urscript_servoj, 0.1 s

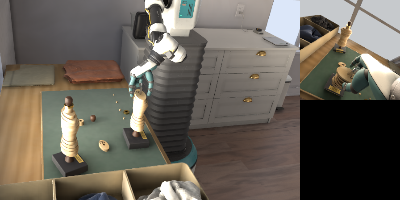R joints 57 8 49 -31 -90 85, 643 -416 246, 21 1 -98, -1 -100 -1, 37, tips 15 11 124, 14 82 126, 7 44 65, -10 42 58, -22 41 52. Torso joints 382. Base. Camera 1699 -773 822, -82 31 -47, 30 95 11
servoj([0.9900, 0.1427, 0.8565, -0.5373, -1.5655, 1.4760])
rq_move(156)
set_thumb([0.015, 0.011, 0.124])
set_index([0.014, 0.082, 0.126])
set_middle([0.007, 0.044, 0.065])
set_ring([-0.010, 0.042, 0.058])
set_little([-0.022, 0.041, 0.052])
set_torso([0.382])
set_base([0.000, 0.000, 0.0000])

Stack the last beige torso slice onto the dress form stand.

servoj([0.9252, 0.1668, 1.0308, -0.4983, -1.6253, 1.3893])
rq_move(133)
set_thumb([0.016, 0.006, 0.124])
set_index([0.015, 0.088, 0.126])
set_middle([0.007, 0.044, 0.071])
set_ring([-0.010, 0.041, 0.061])
set_little([-0.021, 0.039, 0.056])
set_base([0.000, 0.000, -0.0001])
